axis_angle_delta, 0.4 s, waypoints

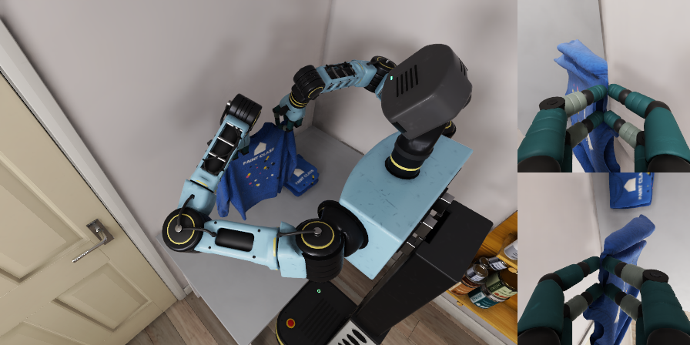R 466 -93 522, 42 -6 -91, -90 12 -42, 0, tips 19 -10 129, 19 6 128, -19 7 128, -19 -8 129. L 495 115 523, 42 -6 -91, 90 -13 42, 0, tips 19 11 129, 19 -4 126, -19 -7 128, -19 7 128. Base. Camera -25 480 1146, 48 -44 -76, -69 -72 -2

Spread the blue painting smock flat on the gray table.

right position: 0.0 0.0 0.0; thumb: 0.0 1.7 -0.8; index: 0.0 -2.3 -1.4; middle: 0.0 -2.4 -1.5; ring: 0.0 2.5 -1.5
left position: 0.0 0.0 0.0; rotation: 0.77 -0.63 -0.09 0.1; thumb: 0.0 -1.8 -0.9; index: 0.0 2.0 -1.2; middle: 0.0 2.4 -1.5; ring: 0.0 -2.5 -1.5
base: 0.0 0.0 0.0
